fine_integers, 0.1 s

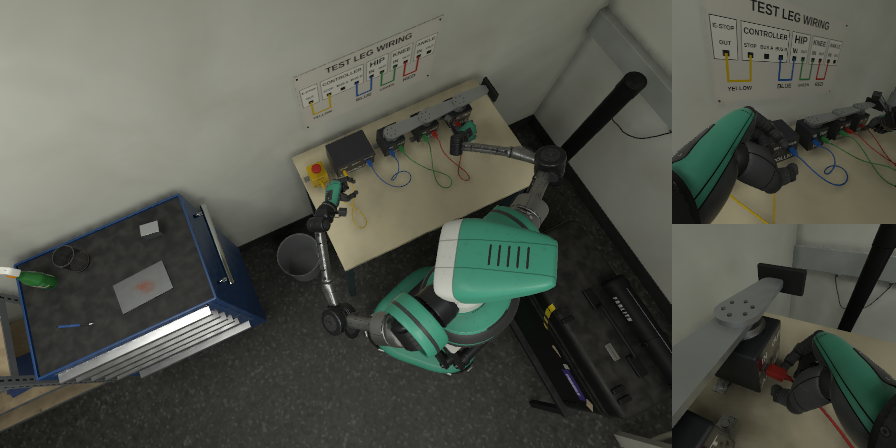R 492 -544 45, 52 -21 -83, -25 -96 8, 9, tips 15 31 124, 15 68 125, 6 44 73, -10 40 66, -22 39 59. L 535 2 203, -16 -75 -64, -84 44 -30, 13, tips 15 -27 124, 15 -67 125, 6 -43 74, -10 -40 66, -22 -39 60. Base. Camera 61 390 1620, 28 -16 -95, -66 -75 -6
49227,-54403,4529,28435,-3269,8534,931,1508,3134,12399,1534,6771,12512,625,4359,7344,-981,4023,6576,-2150,3948,5928,53500,205,20252,11129,-21674,8851,1270,1513,-2735,12381,1500,-6661,12547,646,-4349,7376,-1001,-4003,6591,-2158,-3888,5979,0,0,0

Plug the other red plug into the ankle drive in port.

47714,-54243,4463,28440,-3254,8551,0,1658,4455,11988,1738,5331,12139,632,4367,7061,-981,4067,6318,-2099,3947,5653,53389,236,20309,11125,-21681,8863,1265,1461,-2732,12382,1483,-6626,12538,640,-4361,7398,-1004,-4006,6605,-2138,-3889,5981,9,3,2
